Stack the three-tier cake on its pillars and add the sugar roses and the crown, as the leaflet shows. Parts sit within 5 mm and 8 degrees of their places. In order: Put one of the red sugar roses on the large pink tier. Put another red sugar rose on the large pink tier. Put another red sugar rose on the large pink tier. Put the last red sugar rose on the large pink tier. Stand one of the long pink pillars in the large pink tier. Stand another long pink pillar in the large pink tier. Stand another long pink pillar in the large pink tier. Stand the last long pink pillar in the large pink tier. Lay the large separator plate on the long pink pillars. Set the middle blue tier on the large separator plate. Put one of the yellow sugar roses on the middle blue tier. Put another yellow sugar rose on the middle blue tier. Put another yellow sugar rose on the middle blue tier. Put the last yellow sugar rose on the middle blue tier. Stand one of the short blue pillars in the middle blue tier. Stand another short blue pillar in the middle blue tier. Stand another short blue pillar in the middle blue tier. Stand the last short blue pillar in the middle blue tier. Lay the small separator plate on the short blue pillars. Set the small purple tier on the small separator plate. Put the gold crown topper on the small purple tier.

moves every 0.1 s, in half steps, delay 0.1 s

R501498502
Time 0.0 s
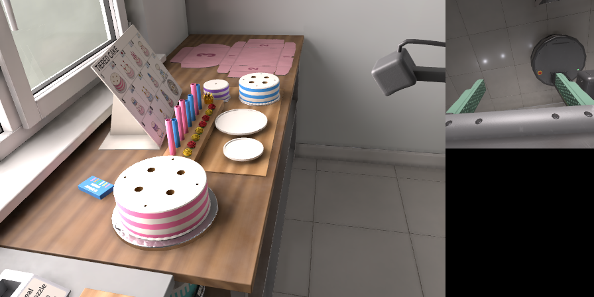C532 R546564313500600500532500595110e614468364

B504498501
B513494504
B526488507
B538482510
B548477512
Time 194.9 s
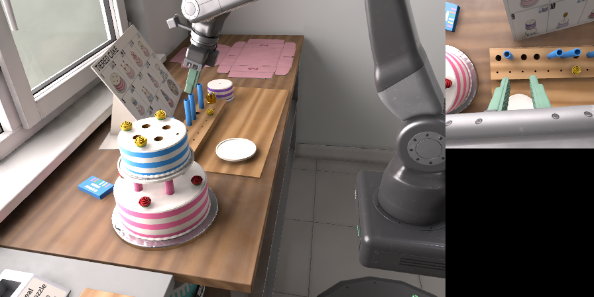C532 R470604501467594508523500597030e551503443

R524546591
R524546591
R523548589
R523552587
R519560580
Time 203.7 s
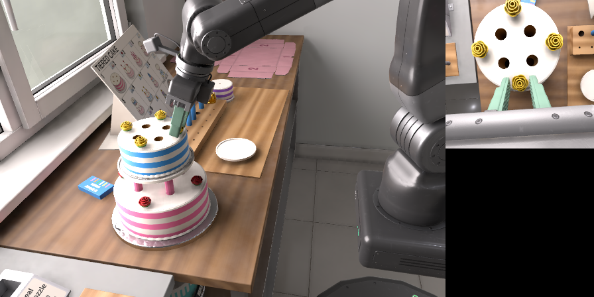C532 R468594426467594507523500597029e568494415

hold
R502478499
R502456501
R502446514
R499450534
R495476564
R494504589
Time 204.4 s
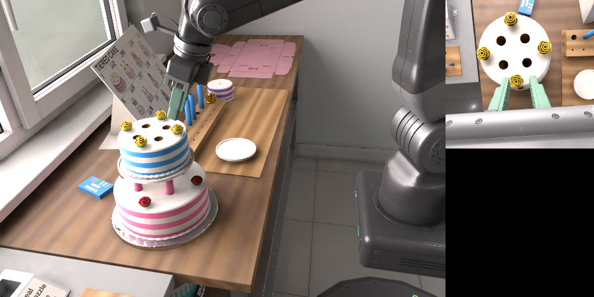C532 R468583430467594507523501597029e572493417

R492524602
R490532605
R488536603
R486538604
R483540601
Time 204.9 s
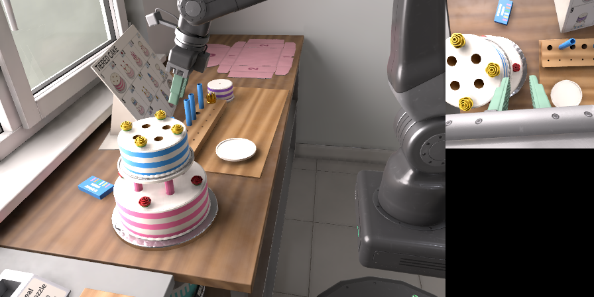C532 R465590455467594507523501597029e563495423

R482542599
R480544597
R477548594
R470556585
R468562571
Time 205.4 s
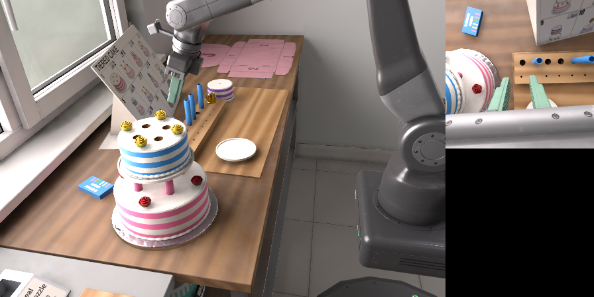C532 R459602482467594507523501597029e548503435

R477560544
R489548520502502501500
R497526503
hold
hold
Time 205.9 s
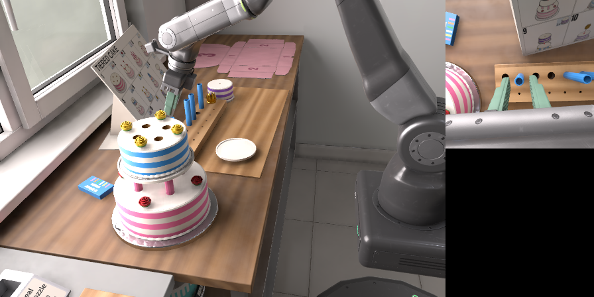C532 R454616493467594508524500597029e537511443

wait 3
R501498498
hold
R501498498
hold
hold
R499514498
R499532498
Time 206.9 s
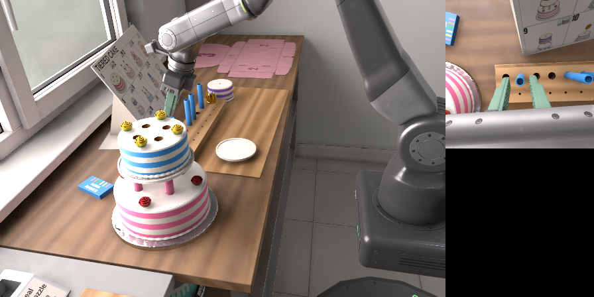C532 R453617492467594508524500597029e536511443

R499544498500498500500
R502544499
R502532499
R501520498
hold
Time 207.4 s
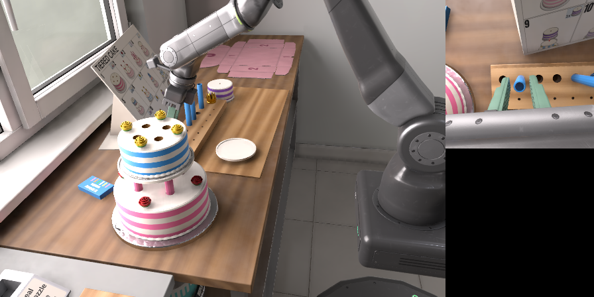C532 R453626492467594508523500597029e532514445

R502500499
hold
hold
R501498498500500500483
hold
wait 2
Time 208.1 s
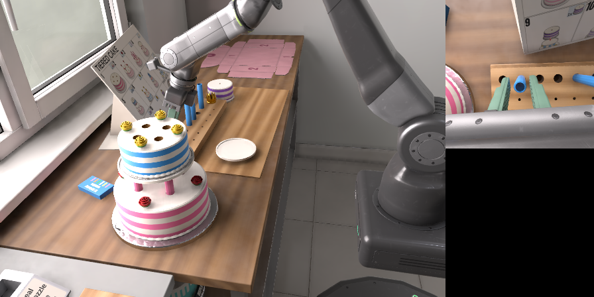C532 R453627492467594508523500597026e532514445

hold
hold
R502498499500500500494
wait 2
R502478499
R501454498
R501432496
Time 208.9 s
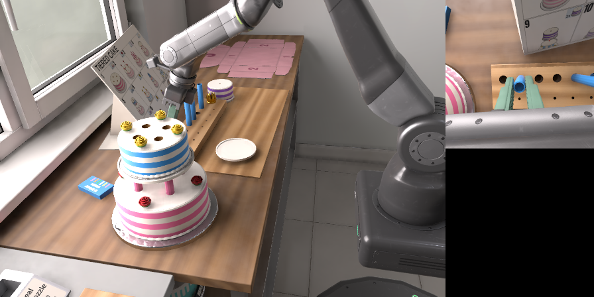C532 R453622492467594508523500597017e534513444

R501420487
R497410468
R495408445
R495412431
R495418424
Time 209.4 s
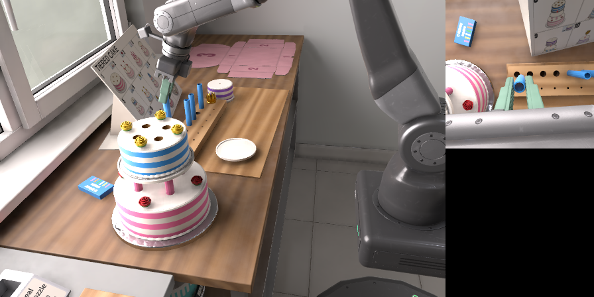C532 R452602484467594508523500597017e542506438

R494422421
R494424419
R493424417
R492426415
R492428415
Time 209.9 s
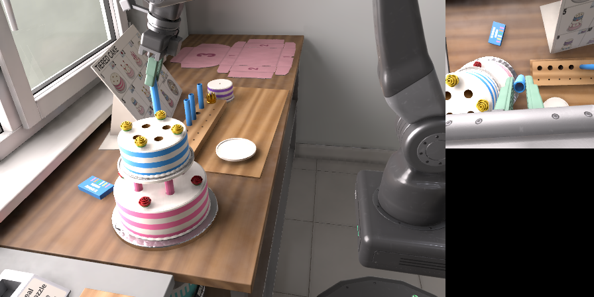C532 R450581462467594508523500597017e552500427

R492430415
R494432412
R493436410
R493442409
R494456412
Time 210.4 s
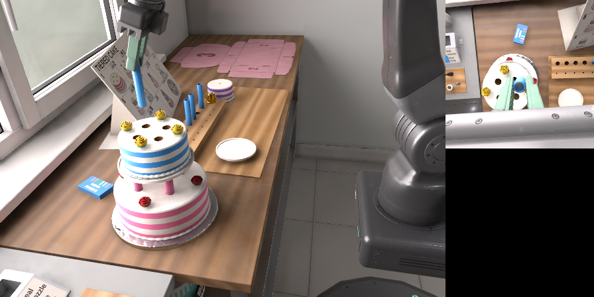C532 R447561436467594508523500597017e558497417

R494490429
R496522449
R499544475
R502546491
R502530499
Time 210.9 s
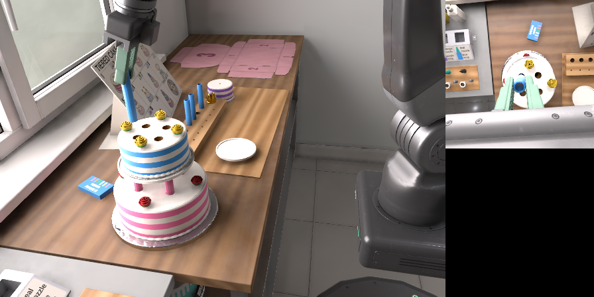C532 R446567424467594508523500597017e557498414

hold
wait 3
R504498501
R505498503
hold
hold
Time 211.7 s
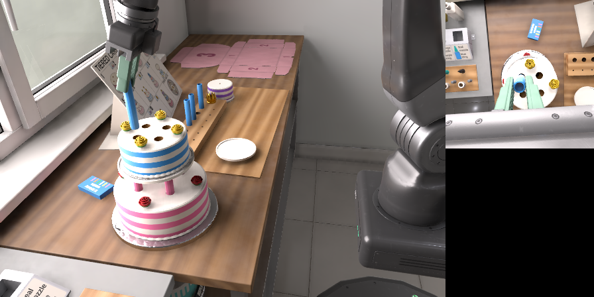C532 R446568424467594508523500597017e557498414

hold
R502512501
R502524501
R502528501
R502526501
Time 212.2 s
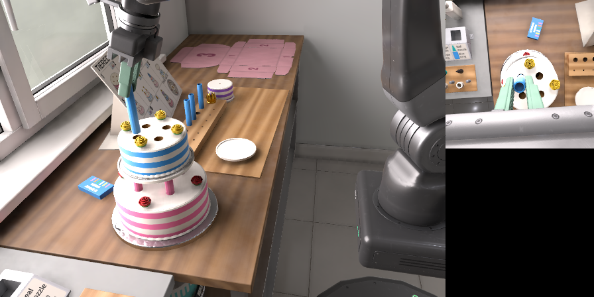C532 R446572424467594508523500597017e556498414

R504530501
R504538499
R502550499
R502556499
R502548501500502500500
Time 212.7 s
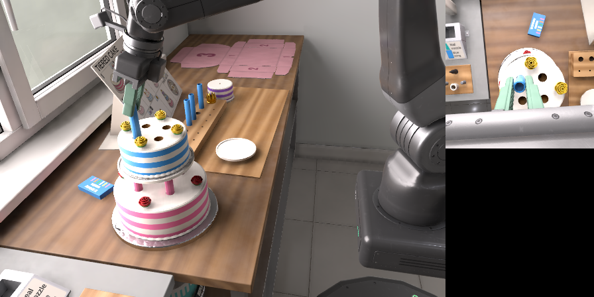C532 R447583424467594508523500597017e554499414

R502534501
R502518501
hold
hold
R502498501500500500513
hold
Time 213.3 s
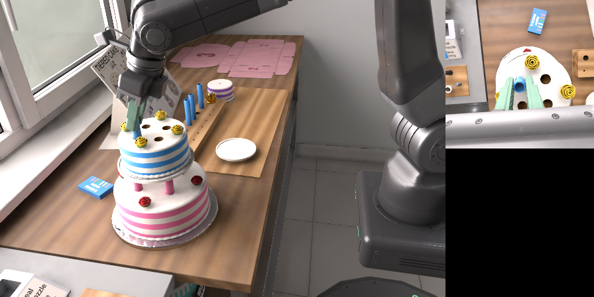C532 R446589424467594508524500597017e551500413

hold
hold
hold
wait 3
R504480499
R502460501
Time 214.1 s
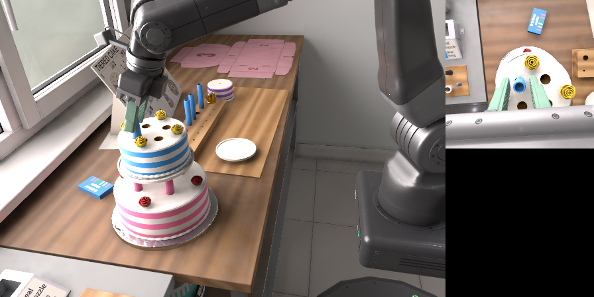C532 R446589425467594508524500597030e551500413

R505444509
R507444523
R511464553
R515490581
R515510598
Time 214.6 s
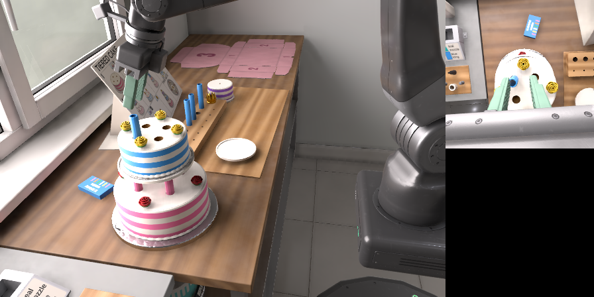C532 R448578430467594508524500597030e556498415

R518518601
R519524603
R518528601
R518530601
R518530599
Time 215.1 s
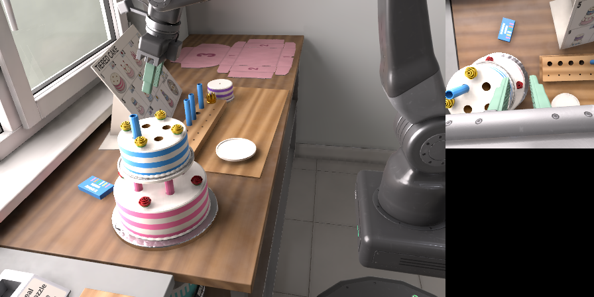C532 R452583457467594508523500597030e554499424

R518530599
R518532599
R520532598
R517532597
R517534597
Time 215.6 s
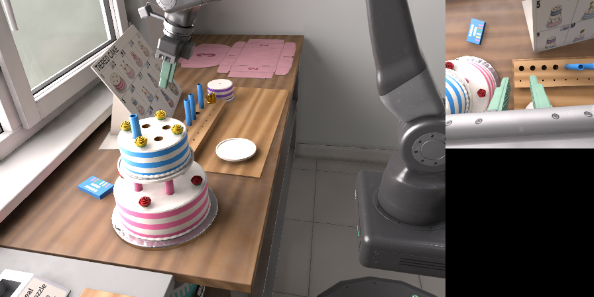C532 R457593487467594508523500597030e548503437

R517536597
R517538595
R518542593
R516552585
R513558573
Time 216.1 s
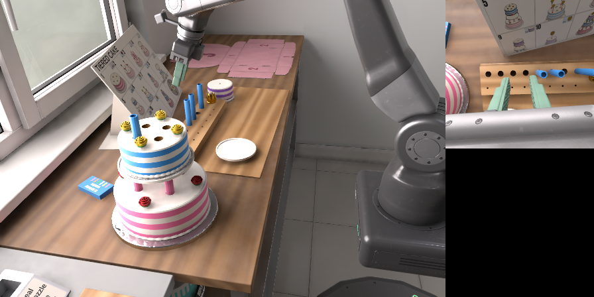C532 R461604513467594508524500597030e541511452

R509556545
R505546517
R502524501
hold
R503498497
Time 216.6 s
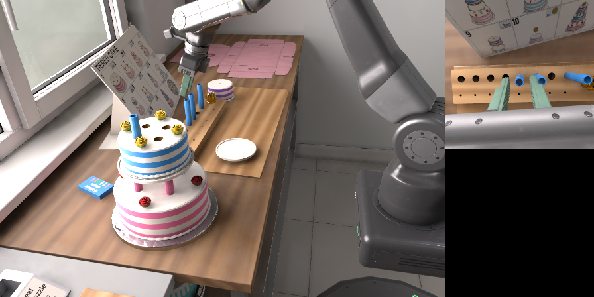C532 R462616522467594508524500597030e538516458

hold
R501502498
R499516496
R498532494
R499540496
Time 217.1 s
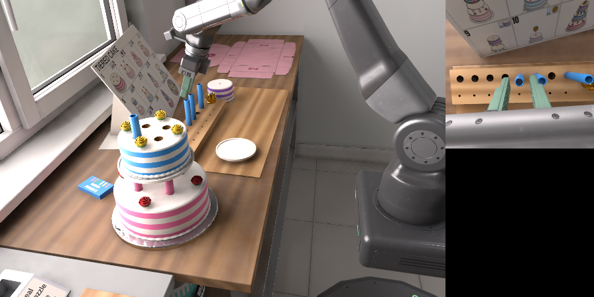C532 R462617521467594508524500597030e537516458

R501540498
R502532499
R502518499
R501506498
hold
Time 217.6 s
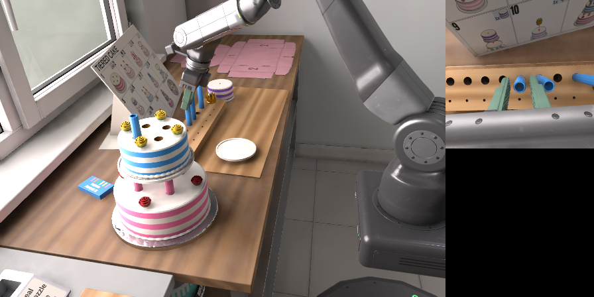C532 R462627521467594508524500597030e534520460

hold
hold
R502498499
R502498499500498500483
hold
hold
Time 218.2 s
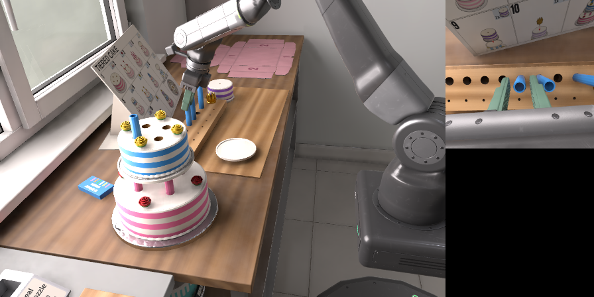C532 R462627521467594508523500597030e534520460

hold
hold
R501498498
hold
R501498498501500502494
hold
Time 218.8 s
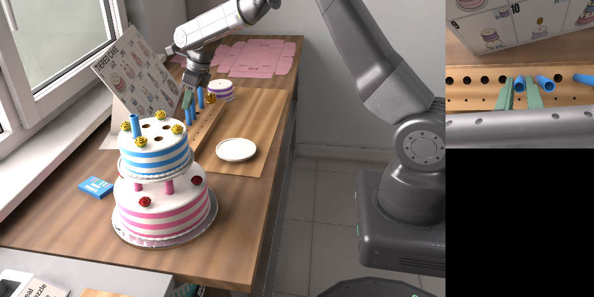C532 R462627521466594508523500597017e534519460

hold
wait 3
R501498496
hold
hold
hold
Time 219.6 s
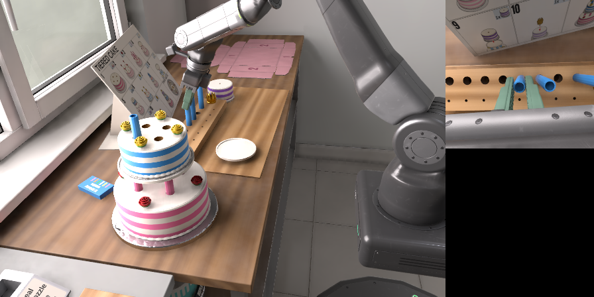C532 R462627521466594508523500597017e534519460

R501478496
R501456496
R500434494
R498422486
R495416462
R493418438
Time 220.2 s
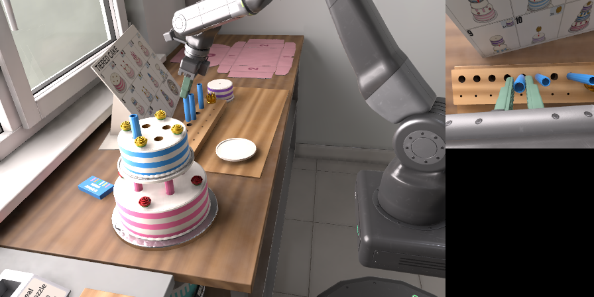C532 R461612519466594508523500597017e540513454

R490424420
R490432413
R489436412
R489440410
R488440408
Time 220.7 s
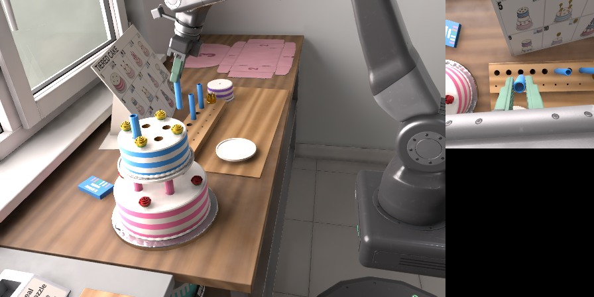C532 R458594497466594508523500597017e548503439

R488442408
R488442408
R488444406
R488444406500500500500
R488446406
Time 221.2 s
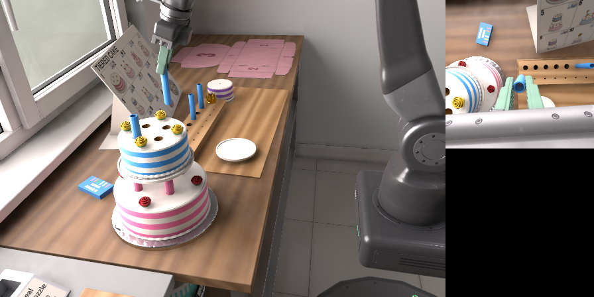C532 R455578472466594508523500597017e556498428

R488446406
R488448406
R489452403
R490458405
R490476420
